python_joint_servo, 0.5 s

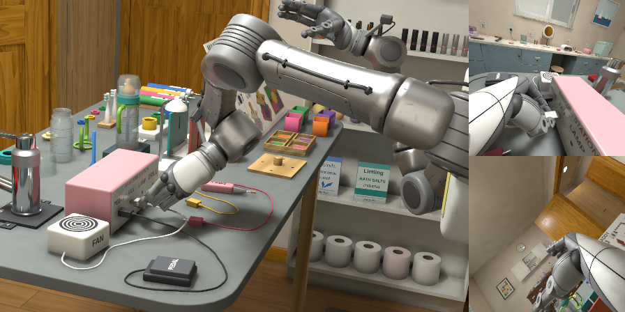R joints 20 27 39 120 -114 53 -125, 575 -365 384, 65 76 8, 70 -63 34, 104, tips 9 -10 133, 25 112 135, 7 113 135, -11 113 131. L joints 102 15 -115 71 -107 90 13, 705 68 48, 70 11 -71, 15 -99 -1, 3, tips 16 -37 133, 17 -64 135, 7 -48 68, -11 -47 60. Torso joints 673. Camera -20 1338 652, 37 -87 -32, -91 -41 7
right.servo_j([0.341, 0.474, 0.688, 2.098, -1.992, 0.933, -2.184])
right.gripper.move(0.104)
right.move_thumb(0.009, -0.010, 0.133)
right.move_index(0.025, 0.112, 0.135)
right.move_middle(0.007, 0.113, 0.135)
right.move_ring(-0.011, 0.113, 0.131)
left.servo_j([1.785, 0.263, -2.012, 1.248, -1.875, 1.578, 0.232])
left.gripper.move(0.003)
left.move_thumb(0.016, -0.037, 0.133)
left.move_index(0.017, -0.064, 0.135)
left.move_middle(0.007, -0.048, 0.068)
left.move_ring(-0.011, -0.047, 0.060)
torso.move(0.673)

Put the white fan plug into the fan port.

right.servo_j([0.343, 0.473, 0.683, 2.092, -1.994, 0.931, -2.188])
left.servo_j([1.771, 0.257, -2.016, 1.192, -1.884, 1.559, 0.191])
left.gripper.move(0.000)
left.move_thumb(0.020, -0.070, 0.118)
left.move_index(0.024, -0.030, 0.117)
left.move_ring(-0.011, -0.046, 0.060)
